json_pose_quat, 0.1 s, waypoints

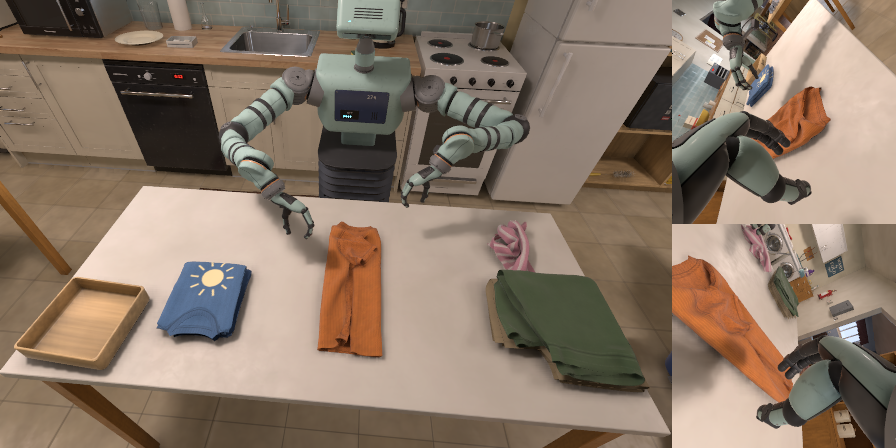R 656 -146 946, 35 10 -93, 27 94 20, 45, tips 12 11 105, 17 68 105, 3 68 105. L 493 178 947, 14 0 -99, -43 90 -6, 45, tips 12 -11 105, 18 -68 105, 4 -68 105. Base. Camera 1299 -9 1610, -72 -4 -70, -8 100 2
{"right": {"position": [0.656, -0.146, 0.946], "rotation": [0.168, 0.151, 0.971, 0.076], "gripper": 0.045, "thumb": [0.012, 0.011, 0.105], "index": [0.017, 0.068, 0.105], "middle": [0.003, 0.068, 0.105]}, "left": {"position": [0.493, 0.178, 0.947], "rotation": [0.068, -0.221, 0.973, -0.015], "gripper": 0.045, "thumb": [0.012, -0.011, 0.105], "index": [0.018, -0.068, 0.105], "middle": [0.004, -0.068, 0.105]}, "base": [0.000, 0.000, 0.000]}

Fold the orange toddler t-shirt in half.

{"right": {"position": [0.641, -0.143, 0.946], "rotation": [0.148, 0.196, 0.967, 0.073]}, "left": {"position": [0.494, 0.166, 0.947], "rotation": [0.063, -0.259, 0.964, -0.015], "thumb": [0.012, -0.010, 0.105]}, "base": [-0.001, 0.000, 0.000]}
